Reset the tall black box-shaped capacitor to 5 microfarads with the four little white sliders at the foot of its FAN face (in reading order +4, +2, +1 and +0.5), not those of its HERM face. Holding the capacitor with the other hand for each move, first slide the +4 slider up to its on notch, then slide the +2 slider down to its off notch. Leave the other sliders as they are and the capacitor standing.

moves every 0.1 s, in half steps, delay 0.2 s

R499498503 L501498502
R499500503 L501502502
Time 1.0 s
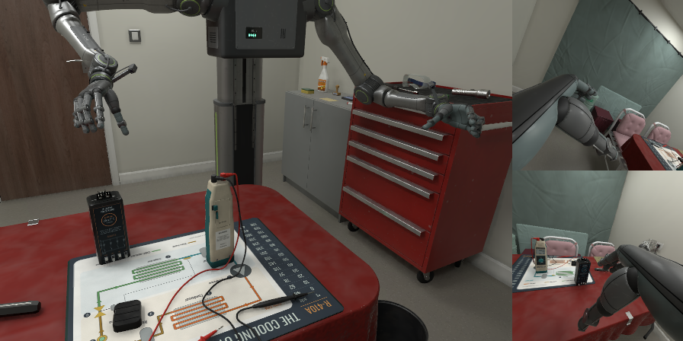C522 R403561476539584461487464408114t518487647i525624648m505625649r485625645l467623622e335477567 L653564515437529428433526570114t518513647i525376648m505376649r485375645l467377622e627556643

R499510503e500514500 L501510502e501512497
R501522502e500526500 L499524503e499526498
R501538502e500542500 L499538503e500542500
R501550502e500558504 L499552503e499550498
R501562502e500580516 L501562502e495556496
R499560503e500576513 L501562502e497556495
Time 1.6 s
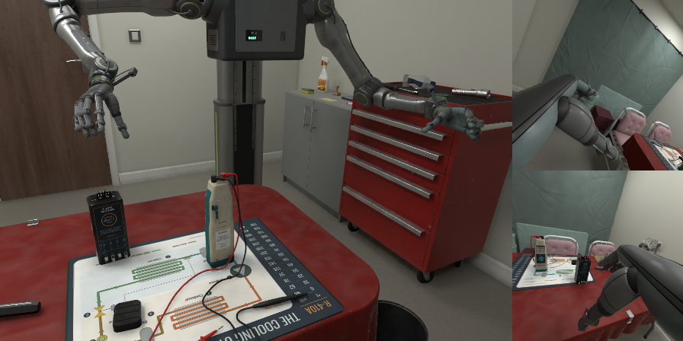C522 R403565476538584461487464408114t518487647i525624648m505625649r485625645l467623622e335480567 L653567515437530429433526570114t518513647i525376648m505376649r485375645l467377622e627559643

R499556503e499566507 L501556502e498554496
R499552503e500556500 L499552503e499554498
R501552502e500556500 L499552503e499554498
R501548502e501550497 L501550502e500554500
R501548502e499552498 L501550502e501552497
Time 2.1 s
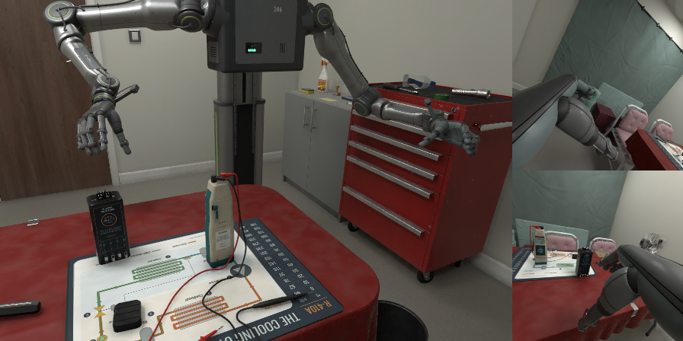C522 R403578476539584461487464408114t518487647i525624648m505625649r485625645l467623622e335495569 L653580515437529429433526570114t518513647i525376648m505376649r485375645l467377622e627571643

R499546503e501548497 L501548502e502552499
R499550503e500552500 L499550503e499552498
R499550503e500552500 L499550503e500552500
R501550502e500552500 L499550503e500552500
R501550502e500554500 L501550502e501552497
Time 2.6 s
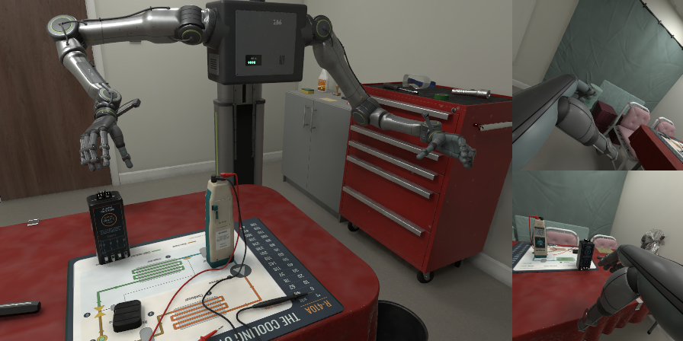C522 R403588476539584461487464408114t518487647i525624648m505625649r485625645l467623622e335506569 L653591515437529429433526570114t518513647i525376648m505376649r485375645l467377622e627582643

R501548502e499552498 L501550502e501552497
R499548503e500552500 L501550502e501552497
R499546503e499548498 L501548502e499552498
R499544503e499542494 L501544502e502550499
R499536503e501522481 L501536502e505548502
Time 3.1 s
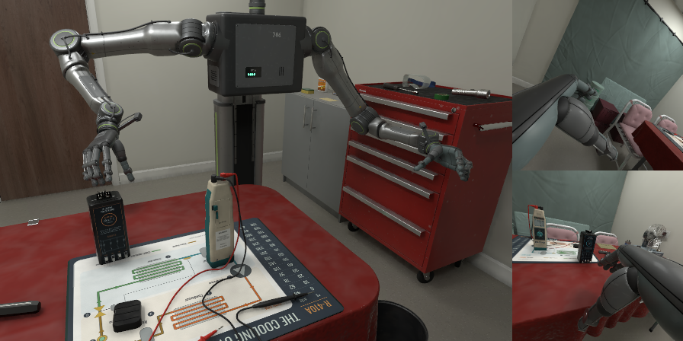C522 R403599475539584461487464408114t518487647i525624648m505625649r485625645l467623622e335517569 L653602515437529429433526570114t518513647i525376648m505376649r485375645l467377622e627593643

R501522502e500510482 L501522502e504534503
hold
hold
L499500503
hold
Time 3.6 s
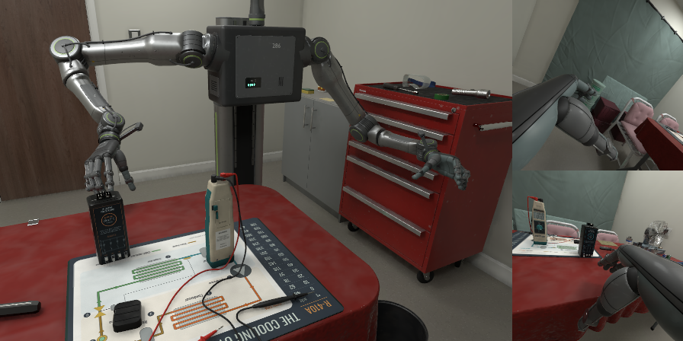C522 R403606475539584461487464408114t518487647i525624648m505625649r485625645l467623622e335521567 L654609514437529429433526570114t518513647i525376648m505376649r485375645l467377622e628601643

hold
hold
R503488480505500504500t500502501i500498501m500498500r500498500l500499501
R507480458509500509500t500505501i500495501m500495500r500495500l500496502
R512470437516498514500t500508501i500494501m500492500r500492500l500494503
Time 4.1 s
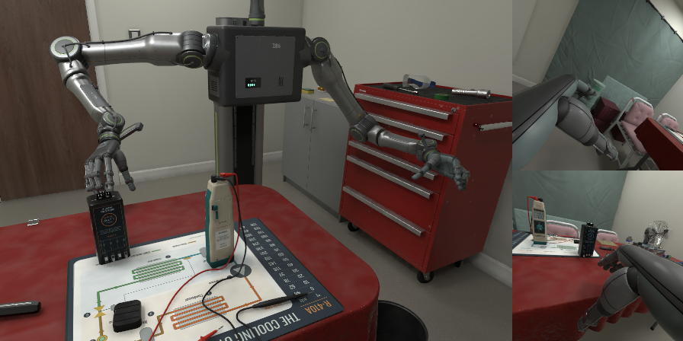C522 R403606475539584461487464408114t518487647i525624648m505625649r485625645l467623622e335522567 L653609515437529429433526570114t518513647i525376648m505376649r485375645l467377622e628601643

R513468430523500517500t500507500i500495500m500495500r500495500l500493504
R512464433526500518500t500505500i500496500m500495500r500495500 L501500502
R508464443526502518500t500504500i500497500m500495500r500495500l501500500
R505466454525502516500t500504501i500499500m500499500r500496500l501500500
R504468461524502515500t500501500m500499500r500499500l500501500
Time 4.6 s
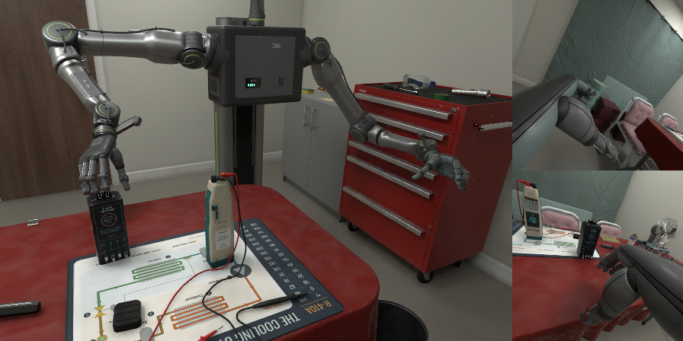C522 R405601463530592474490476403101t518497648i525616649m505616649r485616645l467614627e340510550 L653609514437530429433526570114t518513647i525376648m505376649r485375645l467377622e628601643

R502470465524500510500r500499500
R498470467522500507500t500511501i500495501m500496500
R497470468522500504500t500499500i500501500m500499500l500502499
R495466462521498500500t500499500i500501500l500500501
R493464456519498497500t500494499i500500499m500501500
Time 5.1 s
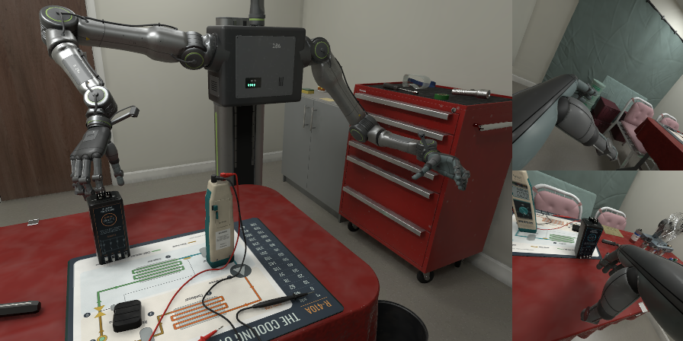C522 R405596455522597490491492401091t518504649i525613650m505613649r485613645l467614627e346499539 L653609515437529429433526570114t518513647i525376648m505376649r485375645l467377622e628601643

R488462448514494492500
R484458436510492490500m500499500
R478456425507488487500
R476456417503484485500
R473458415502482483500
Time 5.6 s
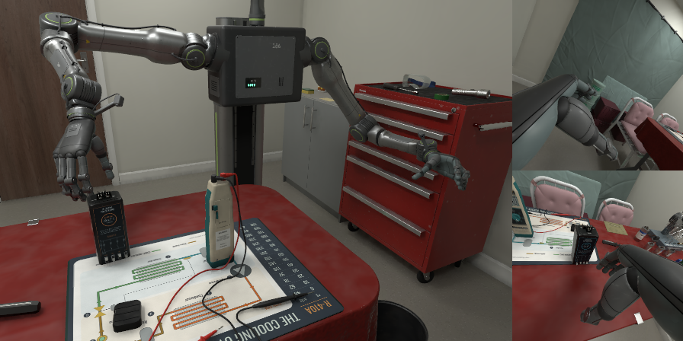C522 R403589444525597503494505400096t518499648i525612649m505613649r485613645l467612628e346503536 L654609515437529429433526570114t518513647i525376648m505376649r485375645l467377622e628601643

R476458416500478482500
R479460418500474482500
R484464423497470481500
R492466430497468481500
R500468436497466481500
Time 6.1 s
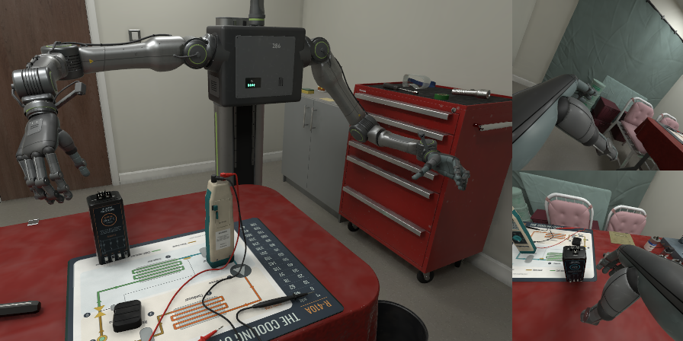C522 R398580426536593510509507401096t518499648i525612649m505612649r485613645l467612628e348523530 L653609515437530429433526570114t518513647i525376648m505376649r485375645l467377622e628601643

R513468448499464480500
R524468460500460479500
R532468474501462481500
R534470484502464483500
R530472493501470486500
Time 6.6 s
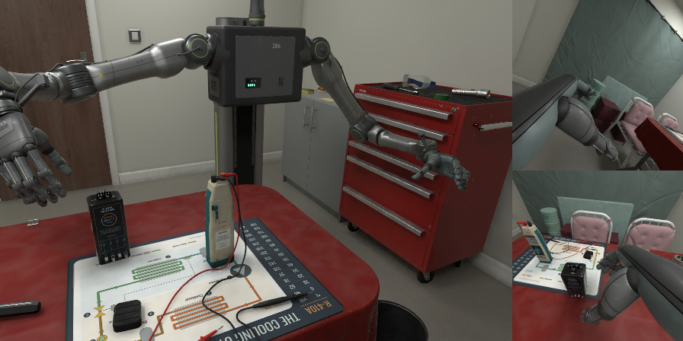C522 R399574414546587520535503407096t518499648i525612649m505612649r485613645l467612628e363538512 L653609514437530429433526570114t518513647i525376648m505376649r485375645l467377622e628601644

R527478499501476488500
R520484503501484493500
R511490503
hold
R502496504
